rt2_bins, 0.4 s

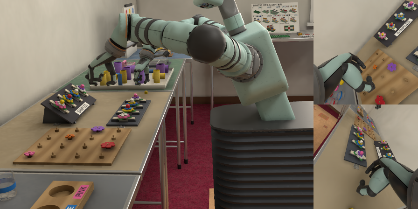R 522 -196 55, 0 1 -100, 52 85 1, 13, tips 15 21 91, 14 57 92, 6 37 62. L 549 315 172, 0 0 -100, -100 1 0, 16, tips 14 -20 91, 14 -59 91, 6 -36 63. Base. Camera 206 1478 453, 15 -95 -28, -99 -14 -4

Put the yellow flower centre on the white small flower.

0 127 78 112 127 127 116 213 128 128 128 128 128 128 128 128 128 128 128 128 128 128 128 205 128 128 128 128 128 128 128 128 128 128 128 128
